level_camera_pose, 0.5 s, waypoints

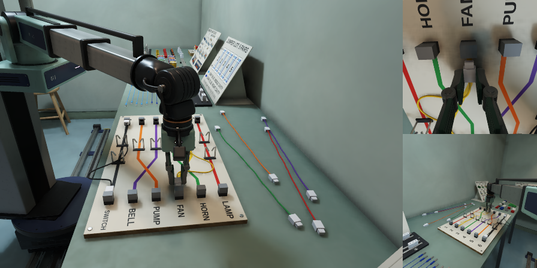R -44 374 519, 0 100 0, -99 0 -16, 16. Camera 415, 2 44 90, 100 -4 0
R489593380500600500401500484016

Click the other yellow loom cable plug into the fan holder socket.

R490594378501600500401501484000
